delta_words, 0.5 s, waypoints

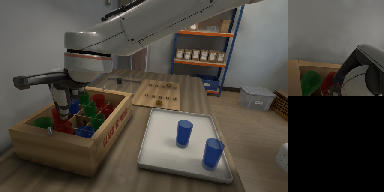R -236 284 458, -16 97 18, -60 -24 76, 0, tips 22 57 176, 24 75 178, 9 64 89, -14 61 79, -31 60 72. Base. Camera 376, 2 42 91, 100 -6 0

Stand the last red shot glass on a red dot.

R down 2t502507498i501493498m500500500r500500500l501499500 B500500500
